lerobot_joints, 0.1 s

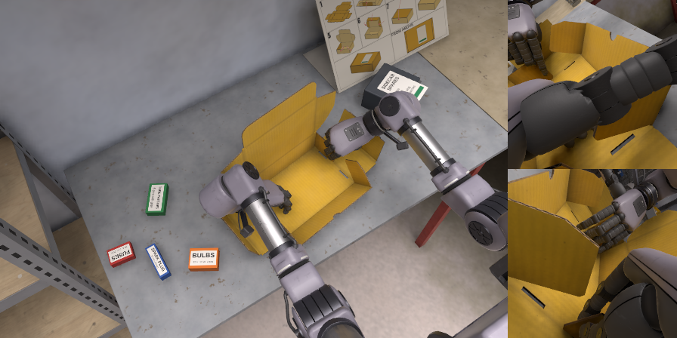R joints 20 -2 82 46 -80 -96, 571 -115 36, 40 17 -90, -2 98 18, 0, tips 14 39 124, 21 50 125, 5 45 62, -12 43 56, -28 40 51. L joints 26 -7 73 31 -97 -81, 518 109 17, -3 0 -100, -2 100 0, 57, tips 123 -11 37, 24 -84 125, 5 -83 124, -14 -81 122, -37 -92 108. Torso joints 519. Base. Camera 115 309 1028, 46 -20 -86, -52 -85 -8
{"right_j1.pos": 20.2, "right_j2.pos": -2.0, "right_j3.pos": 81.6, "right_j4.pos": 45.8, "right_j5.pos": -79.6, "right_j6.pos": -95.9, "right_grip.pos": 0, "right_thumb_x.pos": 13.5, "right_thumb_y.pos": 39.4, "right_thumb_z.pos": 123.5, "right_index_x.pos": 20.7, "right_index_y.pos": 50.3, "right_index_z.pos": 125.4, "right_middle_x.pos": 5.0, "right_middle_y.pos": 45.1, "right_middle_z.pos": 62.4, "right_ring_x.pos": -11.8, "right_ring_y.pos": 42.7, "right_ring_z.pos": 55.5, "right_little_x.pos": -27.7, "right_little_y.pos": 40.1, "right_little_z.pos": 51.0, "left_j1.pos": 25.7, "left_j2.pos": -7.1, "left_j3.pos": 73.5, "left_j4.pos": 30.9, "left_j5.pos": -96.9, "left_j6.pos": -80.7, "left_grip.pos": 60, "left_thumb_x.pos": 123.3, "left_thumb_y.pos": -11.1, "left_thumb_z.pos": 37.4, "left_index_x.pos": 23.8, "left_index_y.pos": -83.8, "left_index_z.pos": 125.4, "left_middle_x.pos": 5.0, "left_middle_y.pos": -83.1, "left_middle_z.pos": 124.4, "left_ring_x.pos": -13.8, "left_ring_y.pos": -81.0, "left_ring_z.pos": 121.7, "left_little_x.pos": -37.4, "left_little_y.pos": -91.5, "left_little_z.pos": 108.2, "t1.pos": 519.4, "forward.pos": 0.0, "left.pos": 0.0, "turn_left.pos": 0.0}

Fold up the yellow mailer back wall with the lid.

{"right_j1.pos": 20.0, "right_j2.pos": -2.0, "right_j3.pos": 81.6, "right_j4.pos": 45.7, "right_j5.pos": -79.9, "right_j6.pos": -95.8, "right_grip.pos": 1, "right_thumb_x.pos": 18.6, "right_thumb_y.pos": 54.6, "right_thumb_z.pos": 118.2, "right_index_x.pos": 19.7, "right_index_y.pos": 32.7, "right_index_z.pos": 117.1, "right_middle_x.pos": 5.0, "right_middle_y.pos": 44.3, "right_middle_z.pos": 63.0, "right_ring_x.pos": -11.7, "right_ring_y.pos": 42.8, "right_ring_z.pos": 55.4, "right_little_x.pos": -27.5, "right_little_y.pos": 40.2, "right_little_z.pos": 50.9, "left_j1.pos": 20.9, "left_j2.pos": -7.5, "left_j3.pos": 81.2, "left_j4.pos": 32.4, "left_j5.pos": -96.1, "left_j6.pos": -75.6, "left_grip.pos": 55, "left_thumb_x.pos": 123.8, "left_thumb_y.pos": -11.6, "left_thumb_z.pos": 37.6, "left_index_x.pos": 22.7, "left_index_y.pos": -74.6, "left_index_z.pos": 124.9, "left_middle_x.pos": 5.0, "left_middle_y.pos": -83.7, "left_middle_z.pos": 127.2, "left_ring_x.pos": -14.2, "left_ring_y.pos": -80.8, "left_ring_z.pos": 121.7, "left_little_x.pos": -38.0, "left_little_y.pos": -92.0, "left_little_z.pos": 108.0, "t1.pos": 518.3, "forward.pos": -0.1, "left.pos": 0.0, "turn_left.pos": 0.0}
